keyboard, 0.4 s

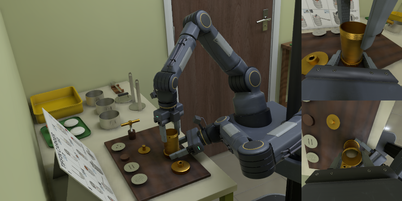R 6 685 1108, 0 100 0, 77 0 64, 57. L 8 756 1109, -92 39 2, 3 0 100, 67. Base. Camera 786, -4 43 90, 99 10 0

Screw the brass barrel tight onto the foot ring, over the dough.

R> e28 z10 L> x11
